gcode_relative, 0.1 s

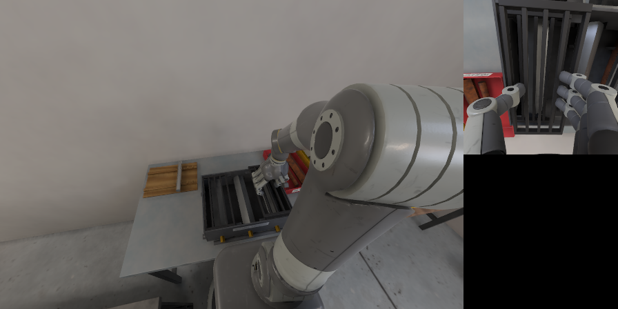R 388 -101 160, 1 3 -100, 0 100 3, 61, tips 0 -42 175, 30 42 178, 0 42 178, -30 42 178. Base. Camera 20 142 788, 68 -12 -72, -18 -98 0

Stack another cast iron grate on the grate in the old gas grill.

G91 G1 X0.4 Y-3.2 Z-4.9 A0.0 B0.0 C0.0 S45.5
